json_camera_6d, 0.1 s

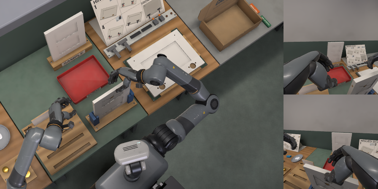R -121 -40 1695, -58 59 56, -61 -77 19, 31, tips 17 23 124, 26 71 124, 6 71 124, -15 70 121. L -306 54 1618, 45 -14 88, 57 81 -17, 31, tips 17 -23 124, 26 -71 124, 6 -71 125, -15 -71 121. Base. Camera 1929, 8 -34 -94
{"right": {"position": [-0.121, -0.040, 1.695], "rotation": [-0.546, 0.234, -0.804, -0.608, -0.771, 0.189], "gripper": 0.031, "thumb": [0.017, 0.023, 0.124], "index": [0.026, 0.071, 0.124], "middle": [0.006, 0.071, 0.124], "ring": [-0.015, 0.070, 0.121]}, "left": {"position": [-0.306, 0.054, 1.618], "rotation": [0.688, -0.575, -0.442, 0.567, 0.807, -0.166], "gripper": 0.031, "thumb": [0.017, -0.023, 0.124], "index": [0.026, -0.071, 0.124], "middle": [0.006, -0.071, 0.125], "ring": [-0.015, -0.071, 0.121]}, "base": [0.000, 0.000, 0.000]}

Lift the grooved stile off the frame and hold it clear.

{"right": {"position": [-0.131, -0.027, 1.716], "rotation": [-0.547, 0.233, -0.804, -0.607, -0.772, 0.189], "gripper": 0.024, "thumb": [0.017, 0.027, 0.124], "index": [0.026, 0.067, 0.124], "middle": [0.006, 0.066, 0.124], "ring": [-0.015, 0.066, 0.121]}, "left": {"position": [-0.306, 0.054, 1.618], "rotation": [0.688, -0.575, -0.443, 0.567, 0.807, -0.165], "gripper": 0.031, "thumb": [0.017, -0.023, 0.124], "index": [0.026, -0.070, 0.125], "middle": [0.006, -0.071, 0.125], "ring": [-0.015, -0.071, 0.121]}, "base": [0.000, 0.000, 0.000]}
